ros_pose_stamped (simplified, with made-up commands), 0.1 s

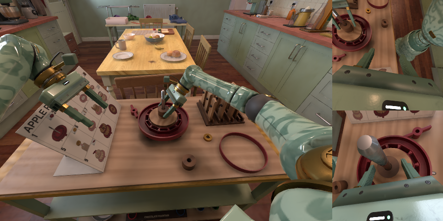R 605 -318 117, 17 62 -77, 96 -27 0, 72. L 547 -44 281, -46 -45 -76, -70 71 0, 71. Base. Head -34 41. Camera 179 -47 560, 62 -42 -66, -56 -83 0
right_pose: {position: {x: 0.6045, y: -0.3178, z: 0.1169}, orientation: {x: -0.751, y: -0.566, z: -0.270, w: 0.207}}
right_gripper: {position: 0.0724}
left_pose: {position: {x: 0.5474, y: -0.0438, z: 0.2808}, orientation: {x: 0.357, y: -0.868, z: 0.131, w: 0.318}}
left_gripper: {position: 0.0706}
base: {forward: 0.0000, left: 0.0000, turn_left: 0.000}
head: {pan: -0.592, tilt: 0.724}

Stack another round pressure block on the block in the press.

right_pose: {position: {x: 0.6044, y: -0.3217, z: 0.1227}, orientation: {x: -0.751, y: -0.566, z: -0.270, w: 0.207}}
left_pose: {position: {x: 0.5475, y: -0.0438, z: 0.2808}, orientation: {x: 0.357, y: -0.869, z: 0.131, w: 0.317}}
